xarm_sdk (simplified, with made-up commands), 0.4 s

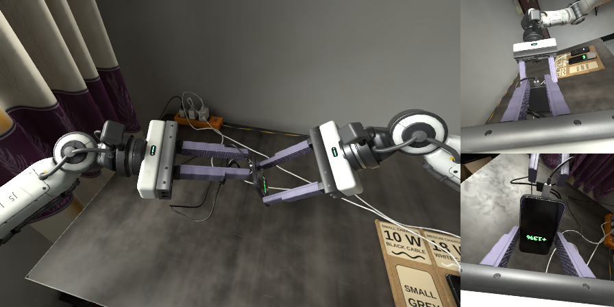R 450 -51 154, 10 74 -66, 96 11 27, 71. L 419 10 237, 17 -97 -19, -96 -11 -27, 30. Base. Head 5 44. Camera 152 7 520, 72 6 -69, 9 -100 0
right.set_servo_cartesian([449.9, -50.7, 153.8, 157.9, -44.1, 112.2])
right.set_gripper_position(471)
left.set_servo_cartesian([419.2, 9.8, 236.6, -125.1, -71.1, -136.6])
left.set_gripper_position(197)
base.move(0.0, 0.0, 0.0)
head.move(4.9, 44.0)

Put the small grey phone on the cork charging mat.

right.set_servo_cartesian([449.0, -53.9, 153.1, 158.5, -44.0, 111.3])
right.set_gripper_position(406)
left.set_servo_cartesian([421.2, 70.8, 232.4, -147.9, -68.8, -109.5])
left.set_gripper_position(217)
head.move(5.0, 43.9)
